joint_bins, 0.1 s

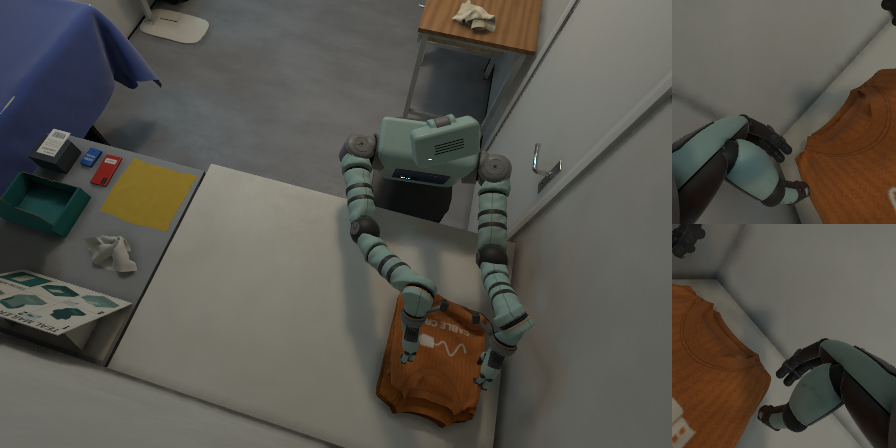R joints 110 13 -25 45 56 -108 72, 749 1 184, 8 0 -100, 100 -4 8, 36, tips 13 15 104, 18 63 105, 3 63 105. L joints 98 21 13 54 45 -112 34, 777 199 185, 8 -1 -100, -99 13 -8, 35, tips 13 -15 105, 18 -63 105, 3 -63 106. Torso joints 100. Base. Camera 923 -179 1315, -41 -6 -91, -17 99 1

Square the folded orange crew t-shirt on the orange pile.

133 129 131 130 130 121 131 112 128 128 128 128 128 128 128 128 128 134 128 130 130 129 121 131 110 128 128 128 128 128 128 128 128 128 122 128 128 128
